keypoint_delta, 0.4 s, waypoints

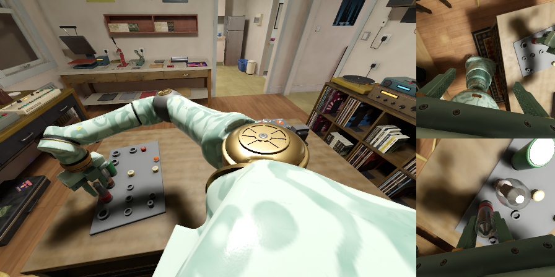R -378 462 302, 0 100 0, 42 0 91, 31. L -346 172 22, 0 100 0, 31 0 95, 110. Base. Head -72 39. Camera 548, 0 63 78, 100 0 0

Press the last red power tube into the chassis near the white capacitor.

R500498500512501527487501472 L500500500 B500500500
